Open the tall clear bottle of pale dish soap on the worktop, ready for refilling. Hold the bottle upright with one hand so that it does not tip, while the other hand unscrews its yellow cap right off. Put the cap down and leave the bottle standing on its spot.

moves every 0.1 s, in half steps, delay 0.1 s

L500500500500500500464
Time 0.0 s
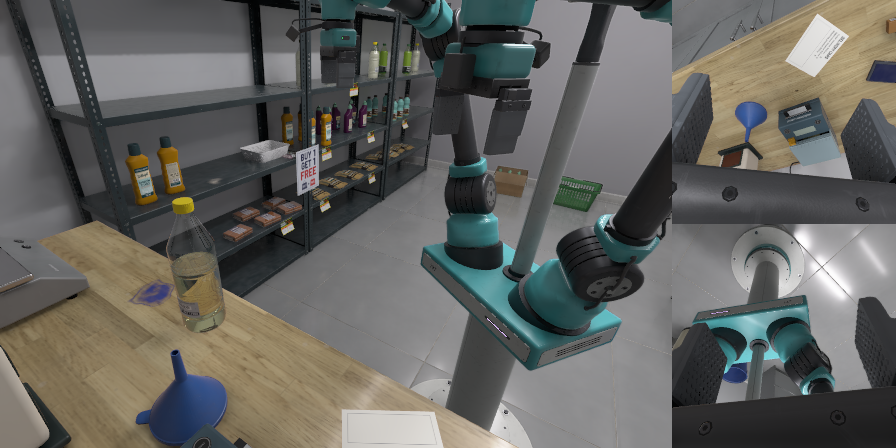C528 R503523465500600500466500594094 L545530359500600500534500406094

R495510492495498502500 L493504502500510500500
R486526480488492508500 L481508505500524500500
R475546465481486516500 L463514513500544500500
R468564451472484523500 L445520519500566500500
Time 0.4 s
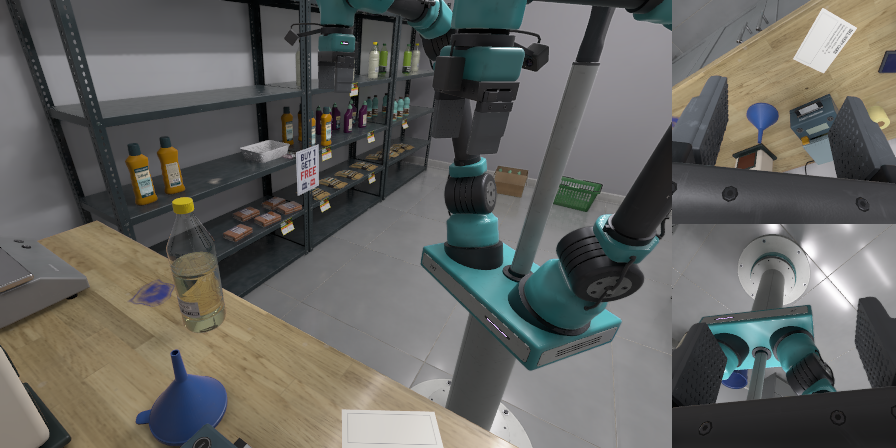C528 R501527462496600494462504592094 L542531360500600500521500402069

R460574442468482526500 L431526523500580500500
R459574441468482528500 L429528524500586500500
R457574440468482528500 L427526523500590500500
R457576438467484530500 L423526526500592500500
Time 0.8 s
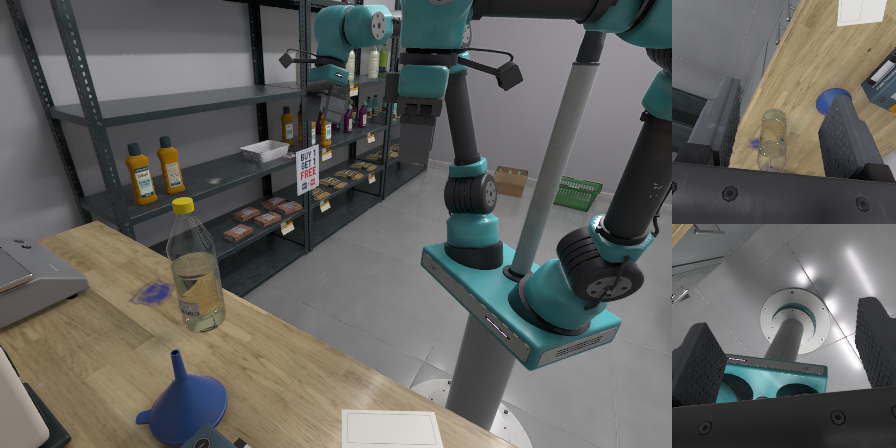C528 R491546448478591466446517582094 L525537365500600500452500412058

R457574438469488529500 L423528526499590502500
R456574438471488531500 L423528526499594502500
R455570439472490532500 L427526523500592500500
R455570439473492530500 L423526526500592500500
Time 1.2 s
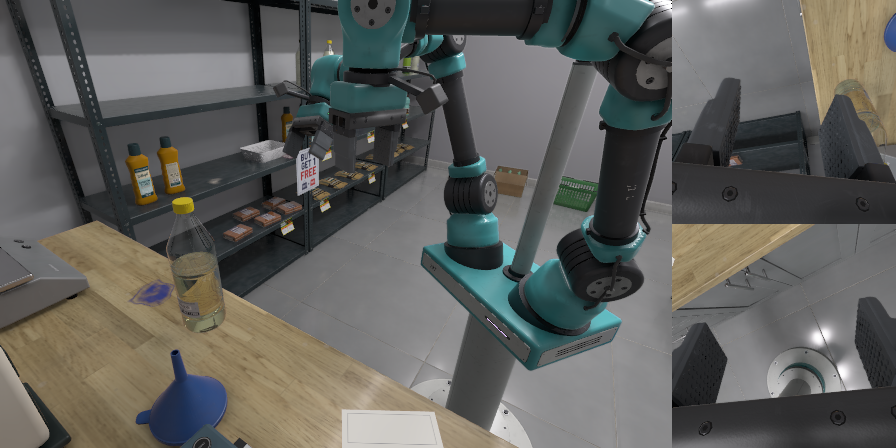C528 R482562434463575445434520573094 L508543371500600500407500464058

R453568439475494531500 L423526526500590500500
R449570437474496533500 L423526526500592500500
R449568437475498536500 L424524524500592500500
R449564439475502537500 L421524525501592503500
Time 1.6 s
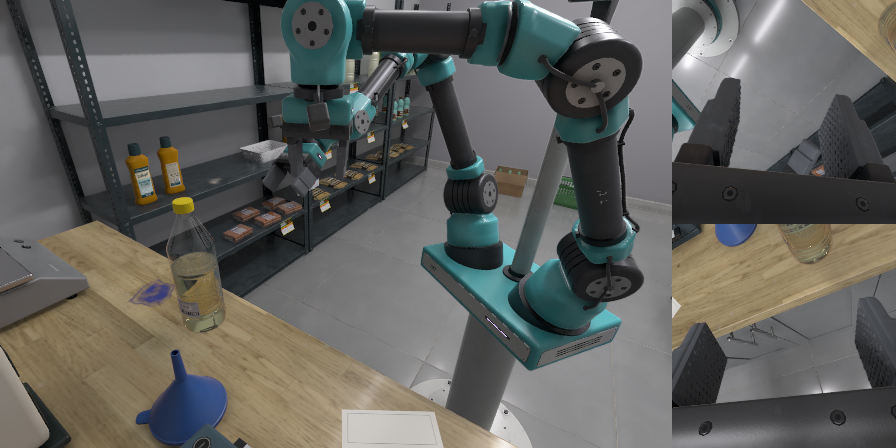C528 R472575422451555433428518567094 L493548375501600500403501524058

R449560439477504538500 L424524524501590503500
R443560437476506540500 L421522525500592500500
R442554439476508540500 L424520524500590500500
R443546443478510541500 L431520523500582500500
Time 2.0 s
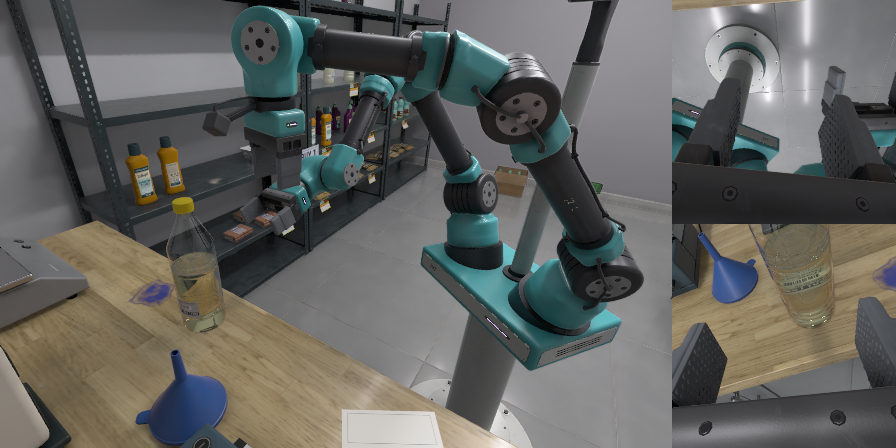C528 R459589407435523427427507567094 L474553382500600500448500585058

R451536451482510536500 L444516517499566502500
R464524467485510527500 L460510514500546500500
R480510479492506516500 L478502507500526500500
R492504493497502507500 L490504503500512500500
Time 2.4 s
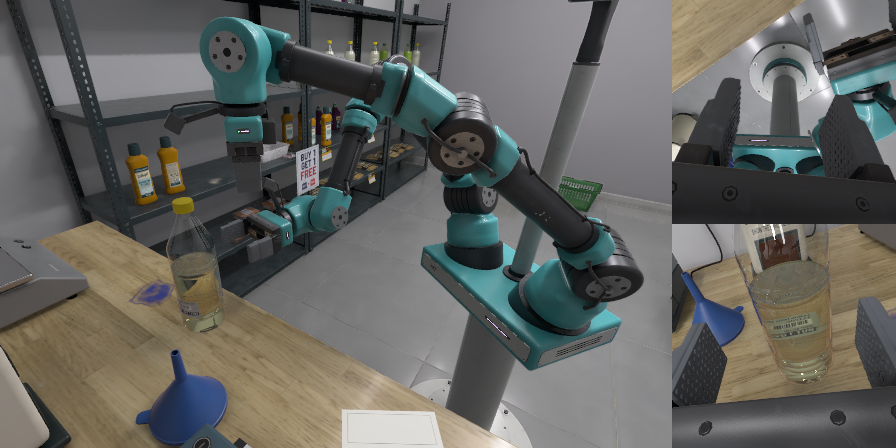C528 R451594399428501430430500572094 L465556385500600500483500599058

hold
hold
R497500497
R486502486
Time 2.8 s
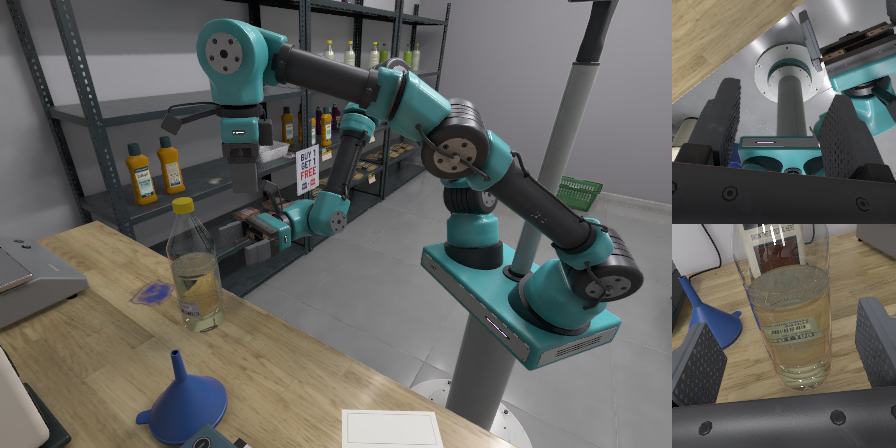C528 R451594398428500430430500572094 L465556384500600500484500599058

R473506475
R459508462
R449506454
R449504450
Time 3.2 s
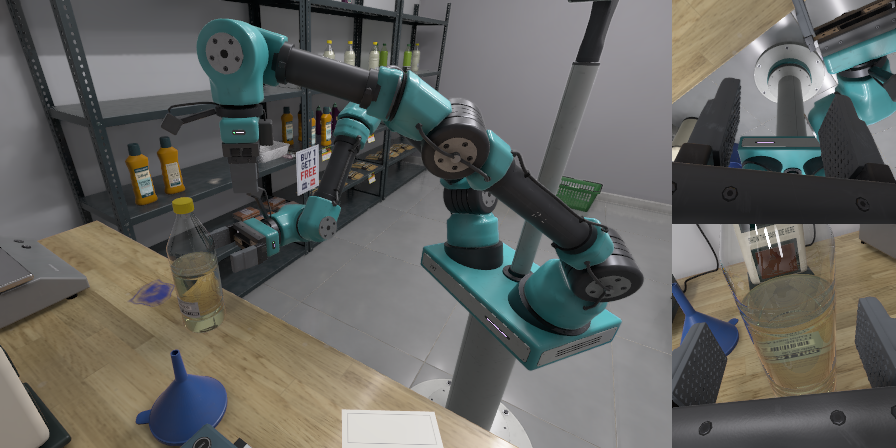C528 R444595392428500430430500572094 L465556384500600500484500599058

R455502455
R464502465
R476500478500500500493
R487500489
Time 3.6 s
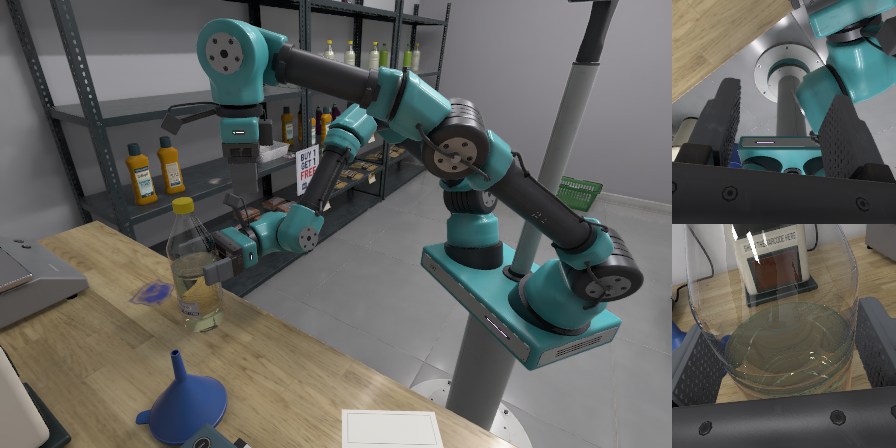C528 R434596383428500430430500572093 L465556384500600500484500599058

R495500496498500499493
R500500500500500500493
R500500500
R500500500500500500493
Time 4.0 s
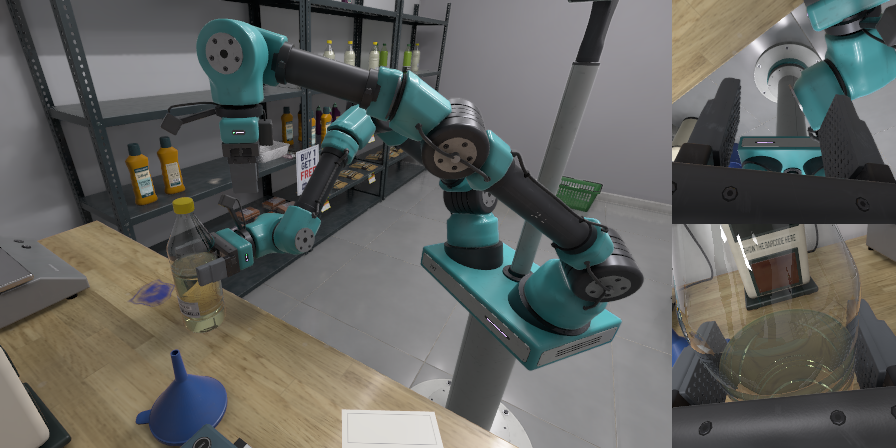C528 R433596382428500430430500572081 L465556384500600500484500599058

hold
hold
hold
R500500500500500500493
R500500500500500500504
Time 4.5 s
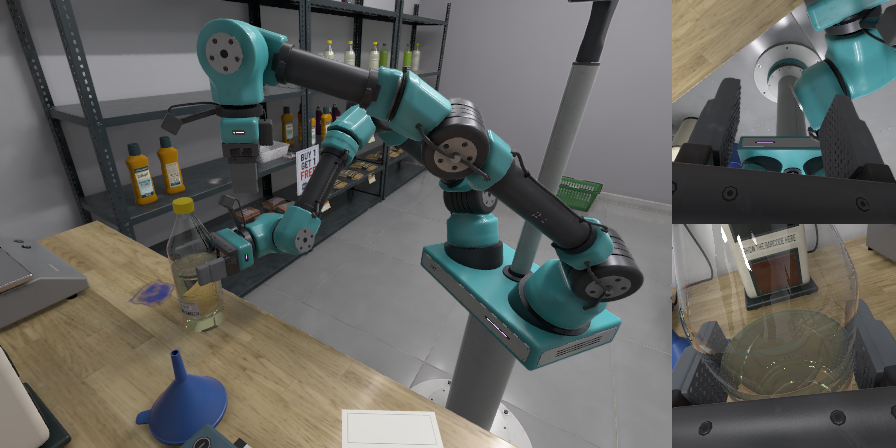C528 R433596382428500430430500572079 L465556384500600500484500599058

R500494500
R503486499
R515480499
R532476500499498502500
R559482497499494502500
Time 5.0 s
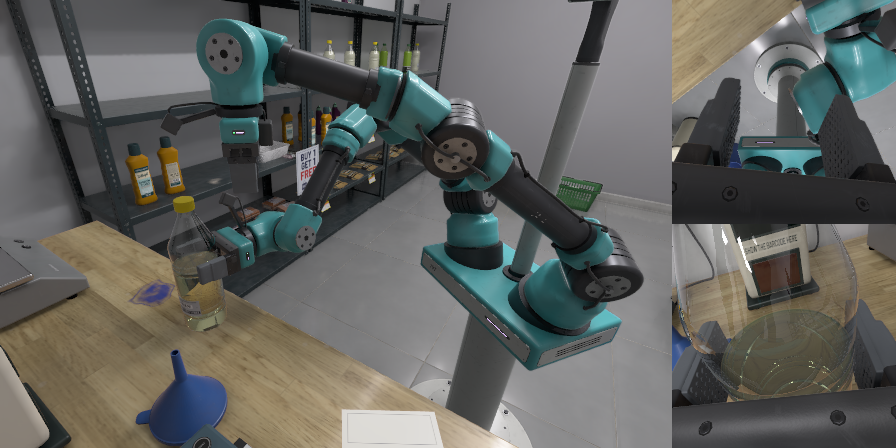C528 R435594382428500430430500572080 L465556384500600500484500599058

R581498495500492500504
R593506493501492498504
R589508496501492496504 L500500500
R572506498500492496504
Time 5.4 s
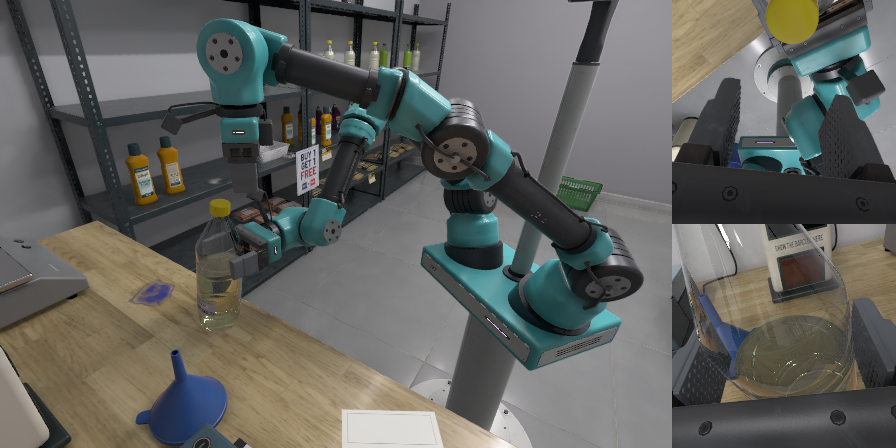C528 R453591382432499427427498568090 L465556384500600500484500599058

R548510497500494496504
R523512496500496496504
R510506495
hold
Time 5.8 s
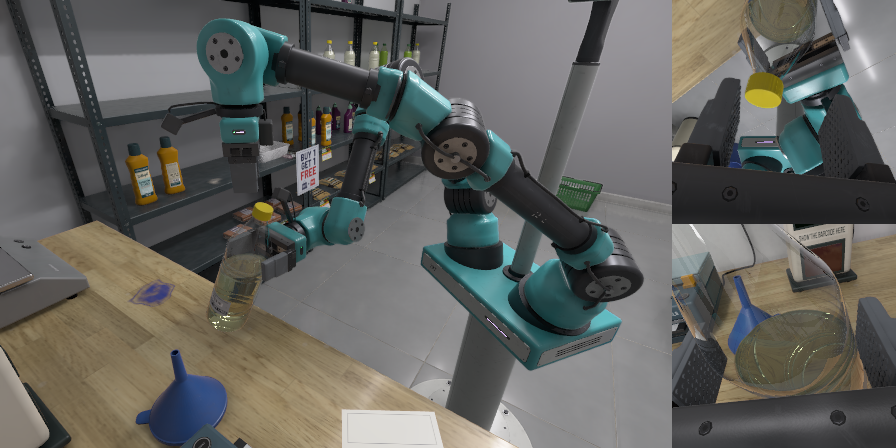C528 R461592382434499425425497566094 L465556384500600500484500599058

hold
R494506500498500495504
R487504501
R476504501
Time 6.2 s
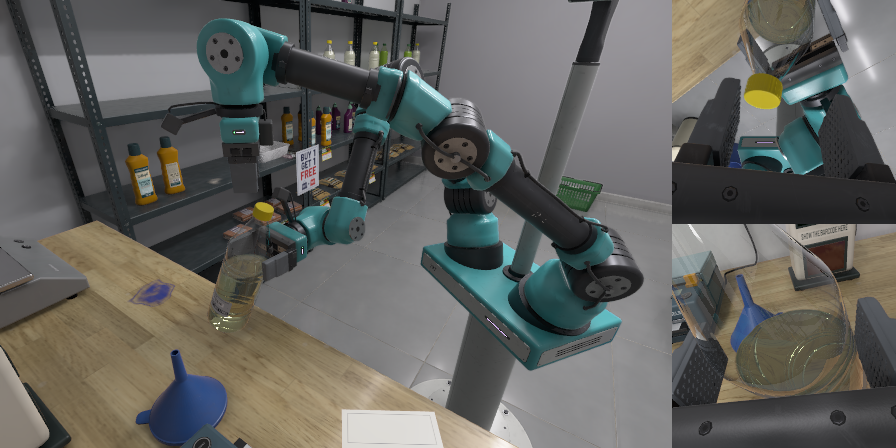C528 R461591381434500425425499566093 L465556384500600500484500599058

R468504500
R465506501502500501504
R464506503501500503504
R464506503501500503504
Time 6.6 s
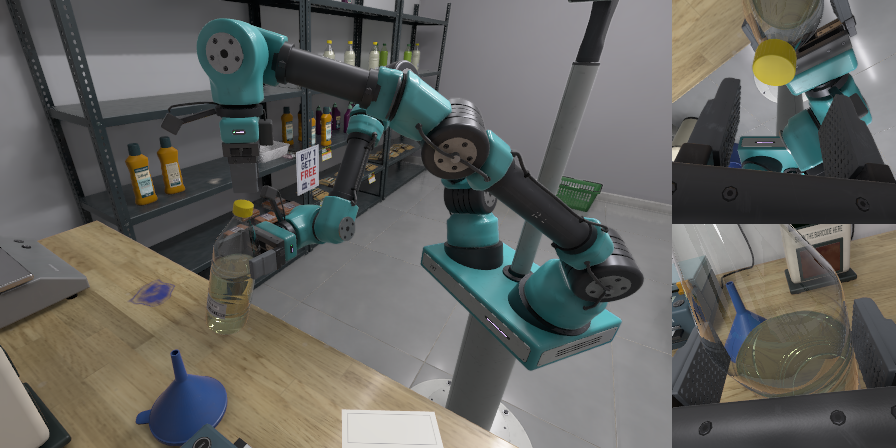C528 R456591381434500424424501565088 L465556384500600500484500599058

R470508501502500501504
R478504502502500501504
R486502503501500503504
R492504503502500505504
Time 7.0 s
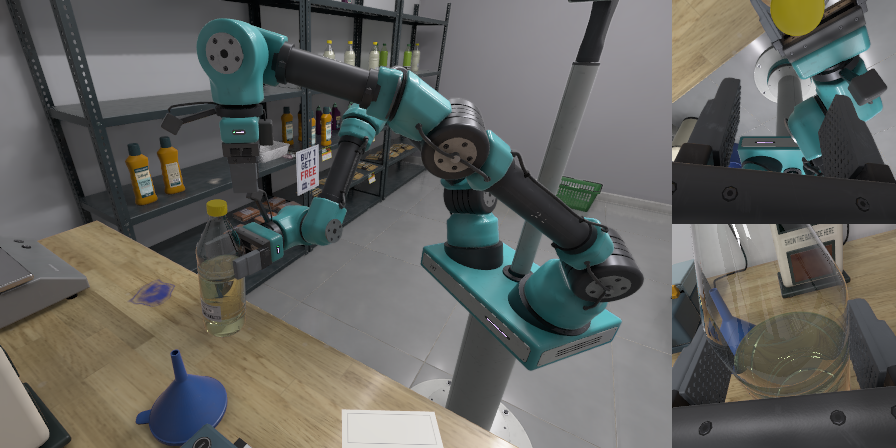C528 R449592382435500424424502565081 L465556384500600500484500599058

R495502502
R497502503503500503504
hold
hold
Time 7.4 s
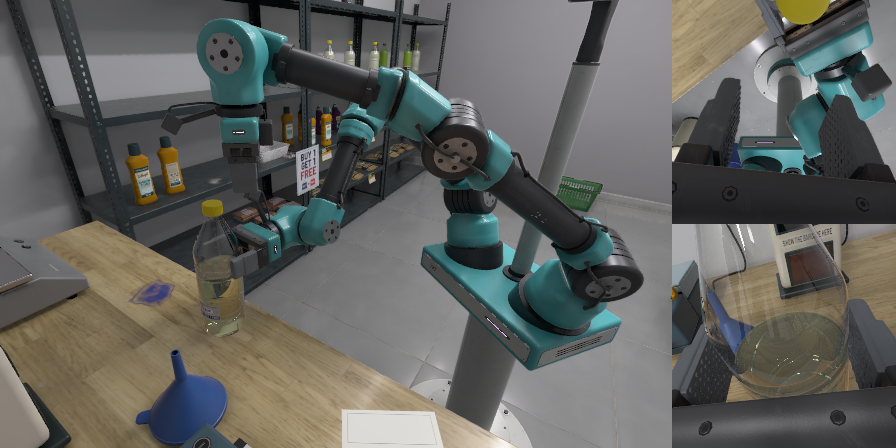C528 R448592382434500424424502566080 L465556384500600500484500599058

R499504502502500505514
hold
R499502502503500503500
hold
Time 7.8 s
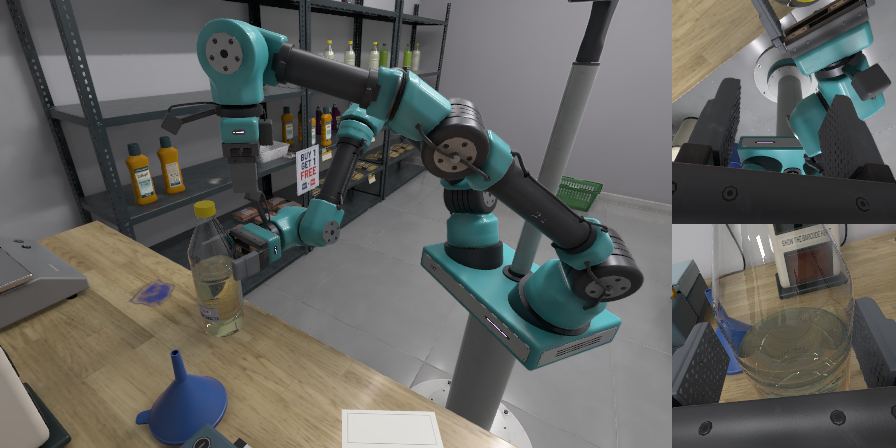C528 R448592382434500424424501566094 L465556385500600500484500599058

R498502499
R499504497
R497506497
R495510496
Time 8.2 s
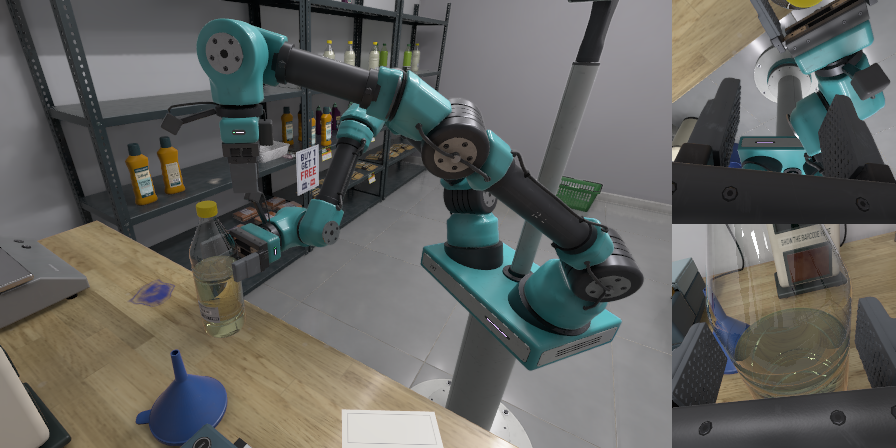C528 R448593382434500424424500566094 L465556384500600500484500599058

R493512495
R494510493
R492508493
R494506493
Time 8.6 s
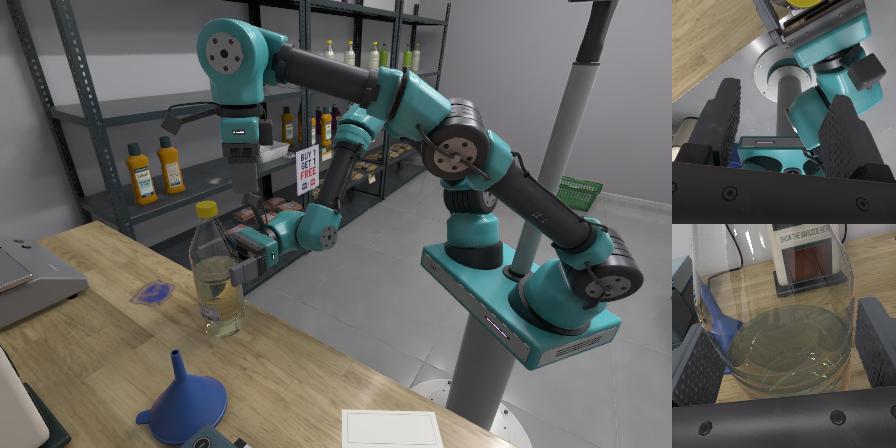C528 R447595381434500425425500566094 L465556384500600500484500599058

R495502496500500500493
R497500497
R499500497500500500493
hold
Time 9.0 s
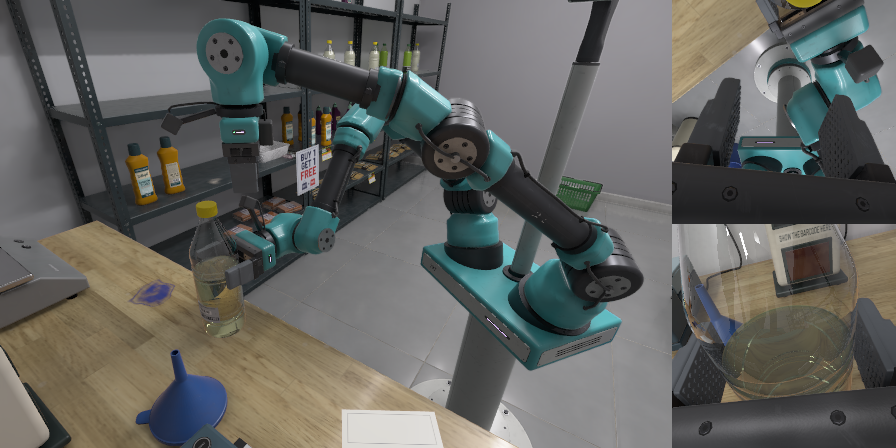C528 R446596380434500424424500566087 L465556384500600500484500599058

R500500500500500500493
hold
R500500500500500500493
hold
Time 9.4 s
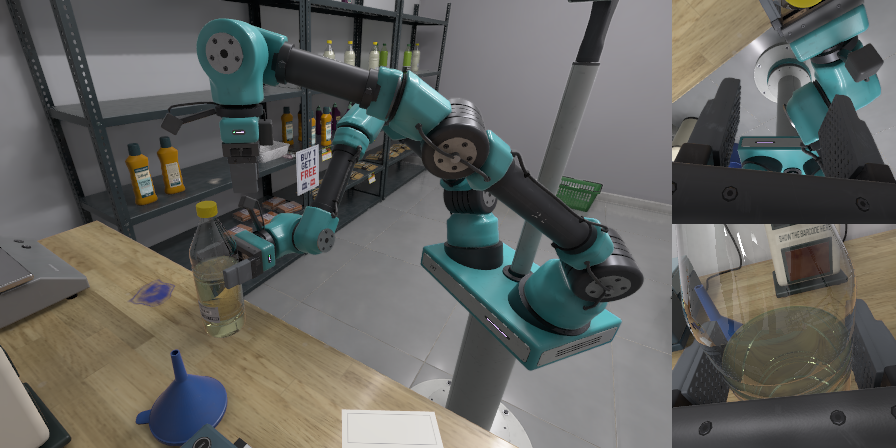C528 R446596380434500425425500566079 L465556385500600500484500599058

R500500500500500500493
R501498498500500500504
R501494498
R503486499
R508480501500500500500
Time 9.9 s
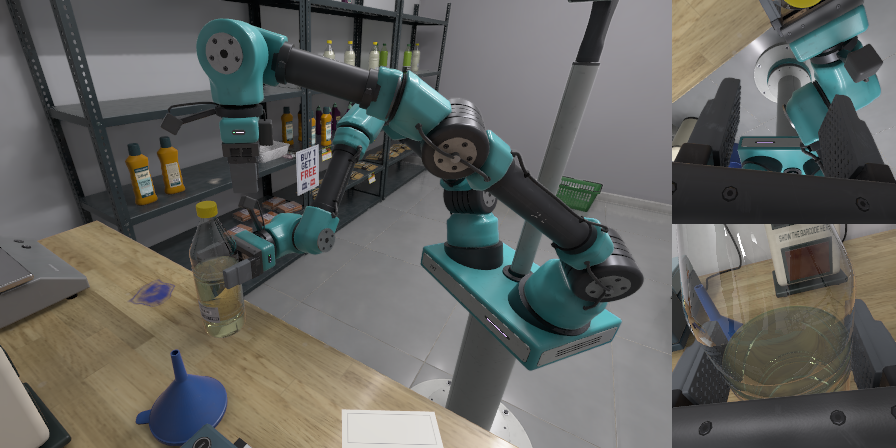C528 R446596379434500425425500566079 L465556384500600500484500599058

R517476505
R534482507
R547488506
R552494505
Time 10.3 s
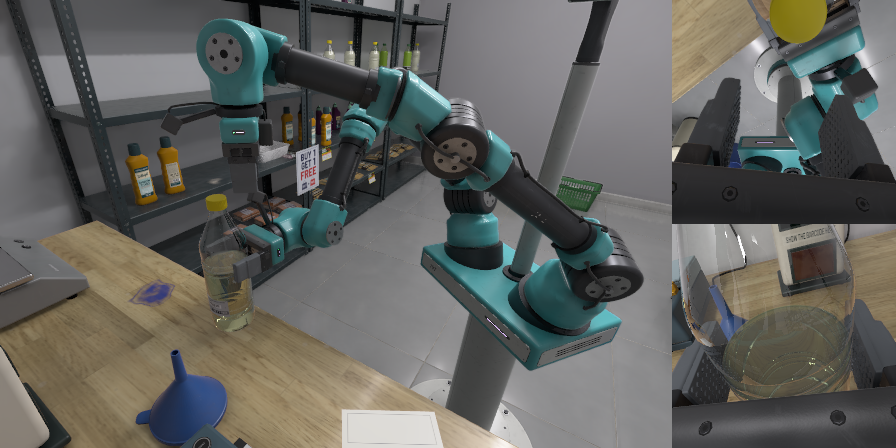C528 R451593381434501425425500566079 L465556384500600500484500599058

R552498505
R538498506
R526496504
R513496501
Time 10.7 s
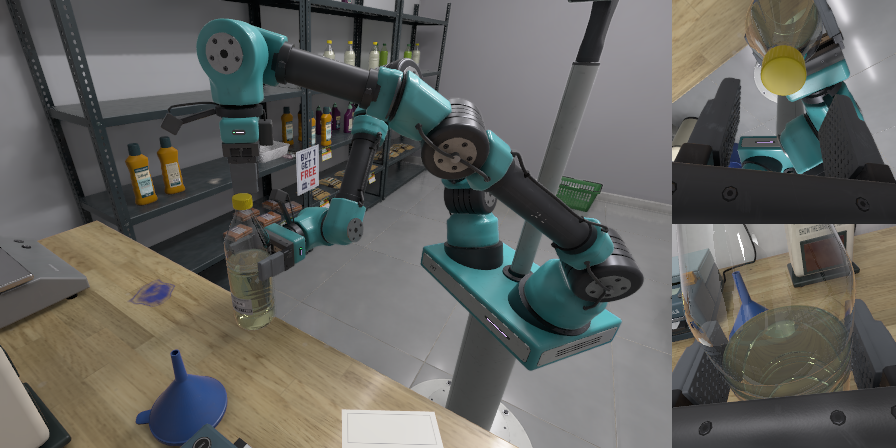C528 R461593382434501425425500566079 L465556384500600500484500599058

hold
hold
hold
L499510497
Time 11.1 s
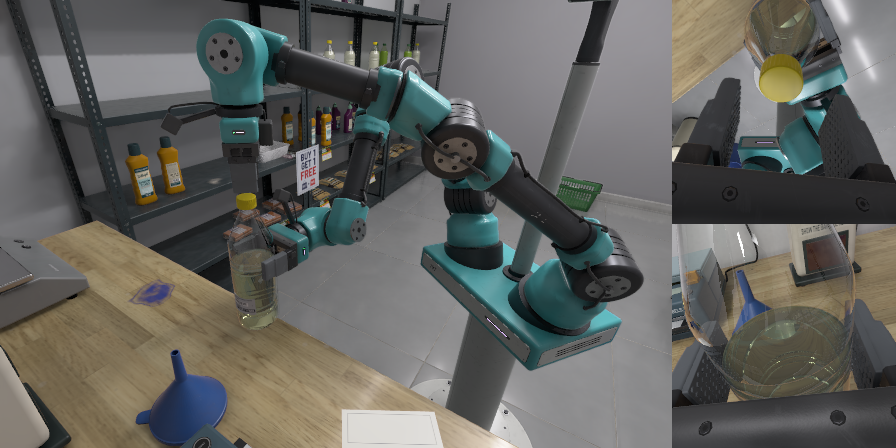C528 R462593382434500425425500566079 L465556384500600500484500599058

L497522497500500500487
L497532497
L497534497
L499530497
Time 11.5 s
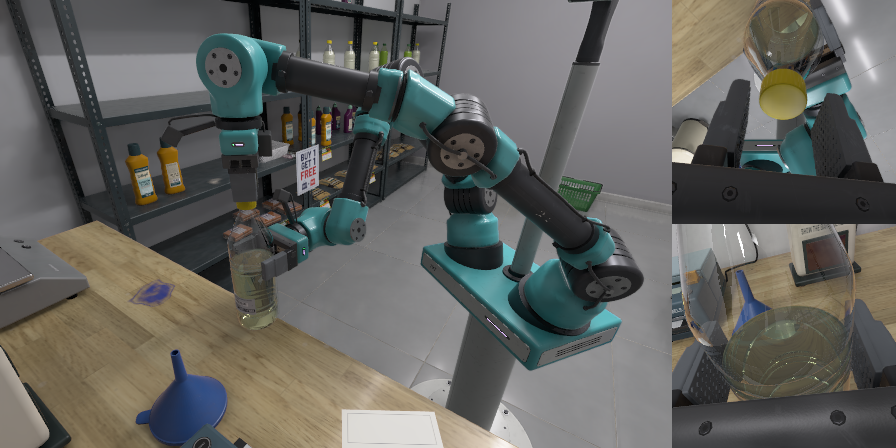C528 R462593382434500425425500566079 L464561384500600500484500599045

L500522500500500500460
L501510503500500500460
L499502502500500500464
L500500500
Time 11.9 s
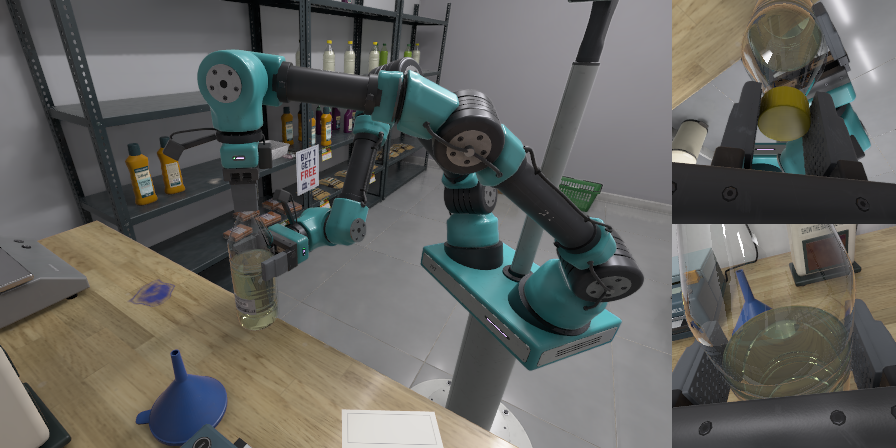C528 R462593382434500425425500566079 L464565384500600500484500599032

L500500500500496500500
L500500500500478500500
L500500500500458500500
L500500500500430500500
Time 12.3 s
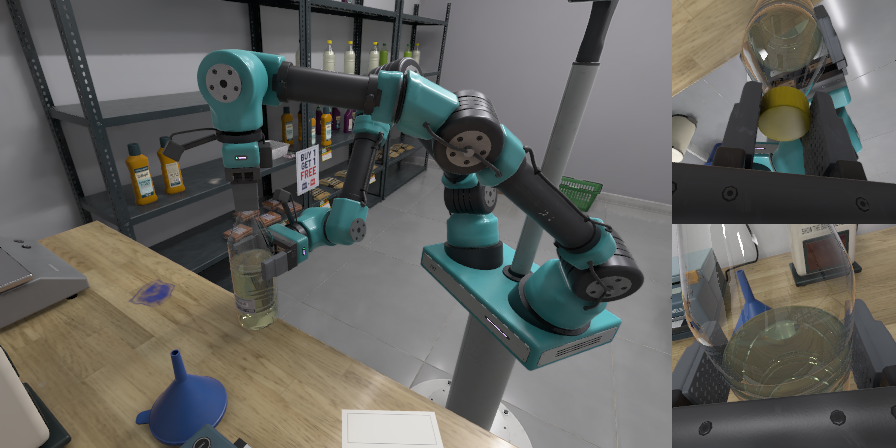C528 R462593382434500424424500566079 L464565384500600500473500596032

L500500500500408500500
L500500500500400500500
L500500500500398500500
L500500500500398500500
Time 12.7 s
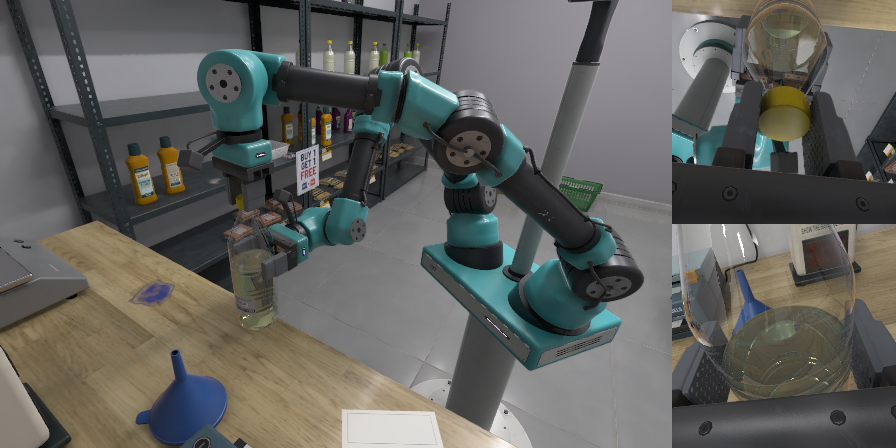C528 R462593382434500425425500566079 L464565384500600501413500548032

L500500500498400499500
L500500500498398499500
L500500500500398500500
L500500500500400500500
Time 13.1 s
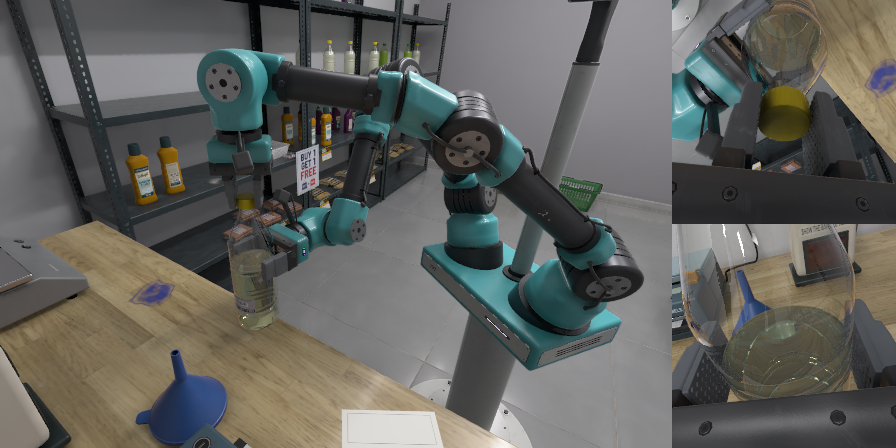C528 R462593382434500425425500566079 L464565384500600501403500474032

L500500500498396499500
L500500500498396499500
L501500498500400500500
L501500498500400500500
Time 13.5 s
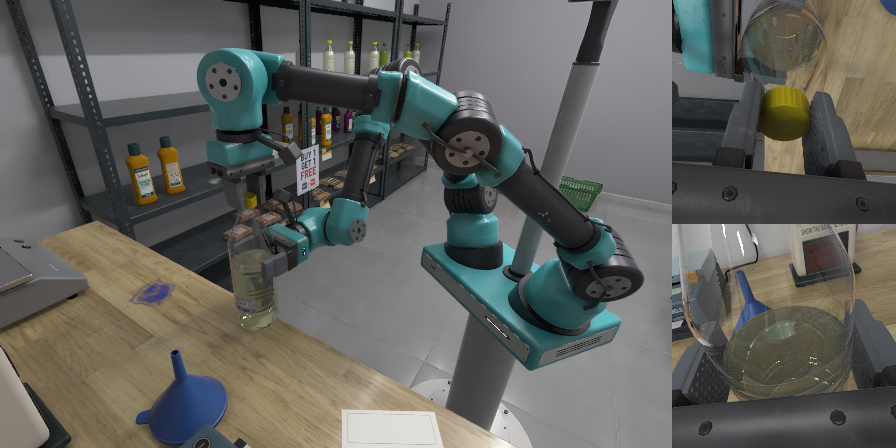C528 R462593382434500425425500566079 L464565384500600500441500419032

L500498500498398499500
L502500501498400499500
L502500501500396500500
L500500500500398500500
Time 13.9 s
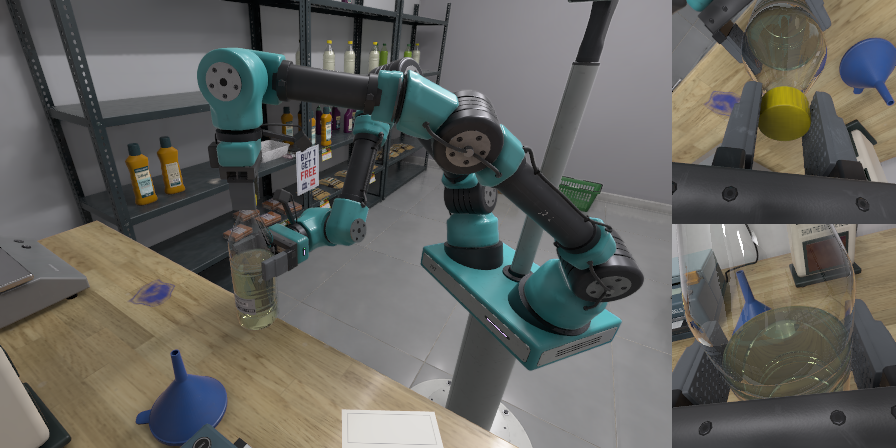C528 R462593382434500425425500566079 L464565384500600500515500401032

L500500500498396499500
L502500501498398499500
L502500501500400500500
L500500500500398500500
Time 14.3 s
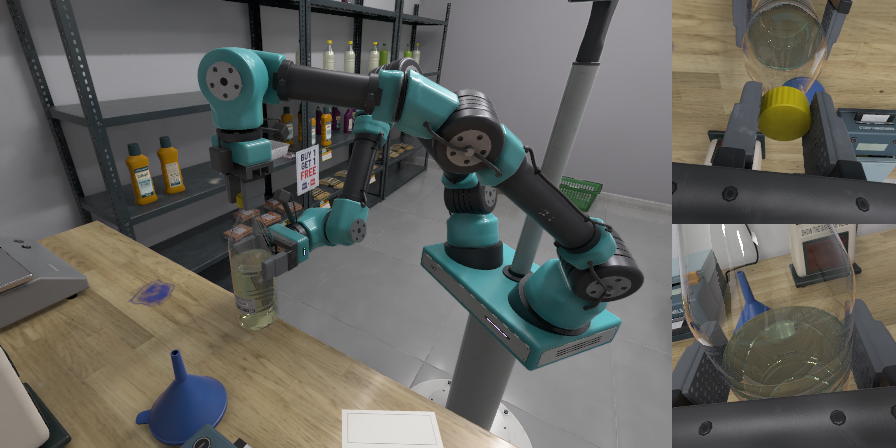C528 R462593382434500425425500566079 L464564384500600500580500440032

L500500500501398498500
L500500500500400500500
L502498501500398500500
L502498501500402500500
